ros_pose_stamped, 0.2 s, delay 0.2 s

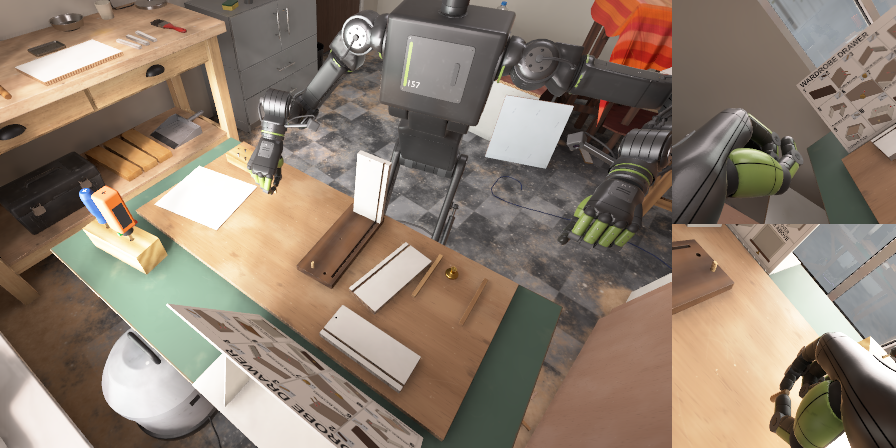R 426 -303 917, 0 -1 -100, 100 10 0, 0, tips 17 36 106, 19 54 108, 7 44 65, -10 42 57, -22 41 52. L 509 356 1105, 49 -13 -86, -83 23 -51, 0, tips 35 -65 102, 20 -42 64, 5 -40 64, -10 -38 59, -22 -38 55. Base. Camera 1025 149 1594, -61 -27 -74, -42 91 1
right_pose: {position: {x: 0.4264, y: -0.3026, z: 0.9169}, orientation: {x: 0.671, y: 0.741, z: -0.003, w: 0.001}}
right_gripper: {position: 0.0000}
right_thumb: {thumb_x: 0.0171, thumb_y: 0.0357, thumb_z: 0.1062}
right_index: {index_x: 0.0188, index_y: 0.0541, index_z: 0.1081}
right_middle: {middle_x: 0.0066, middle_y: 0.0443, middle_z: 0.0647}
right_ring: {ring_x: -0.0105, ring_y: 0.0418, ring_z: 0.0572}
right_little: {little_x: -0.0217, little_y: 0.0413, little_z: 0.0519}
left_pose: {position: {x: 0.5087, y: 0.3557, z: 1.1046}, orientation: {x: -0.584, y: 0.769, z: -0.208, w: 0.160}}
left_gripper: {position: 0.0000}
left_thumb: {thumb_x: 0.0350, thumb_y: -0.0650, thumb_z: 0.1020}
left_index: {index_x: 0.0205, index_y: -0.0417, index_z: 0.0639}
left_middle: {middle_x: 0.0052, middle_y: -0.0400, middle_z: 0.0639}
left_ring: {ring_x: -0.0095, ring_y: -0.0375, ring_z: 0.0587}
left_little: {little_x: -0.0219, little_y: -0.0376, little_z: 0.0547}
base: {forward: 0.0000, left: 0.0000, turn_left: 0.000}

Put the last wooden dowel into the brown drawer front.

right_pose: {position: {x: 0.4830, y: -0.2184, z: 0.9164}, orientation: {x: 0.671, y: 0.742, z: 0.000, w: 0.001}}
right_thumb: {thumb_x: 0.0175, thumb_y: 0.0396, thumb_z: 0.1048}
right_index: {index_x: 0.0198, index_y: 0.0507, index_z: 0.1065}
right_middle: {middle_x: 0.0066, middle_y: 0.0439, middle_z: 0.0651}
right_ring: {ring_x: -0.0106, ring_y: 0.0420, ring_z: 0.0570}
right_little: {little_x: -0.0212, little_y: 0.0408, little_z: 0.0523}
left_pose: {position: {x: 0.5091, y: 0.3560, z: 1.1042}, orientation: {x: -0.583, y: 0.769, z: -0.208, w: 0.160}}
left_thumb: {thumb_x: 0.0347, thumb_y: -0.0652, thumb_z: 0.1018}
left_index: {index_x: 0.0205, index_y: -0.0419, index_z: 0.0642}
left_middle: {middle_x: 0.0052, middle_y: -0.0399, middle_z: 0.0638}
left_ring: {ring_x: -0.0096, ring_y: -0.0376, ring_z: 0.0592}
left_little: {little_x: -0.0214, little_y: -0.0367, little_z: 0.0549}
base: {forward: 0.0000, left: 0.0001, turn_left: 0.000}
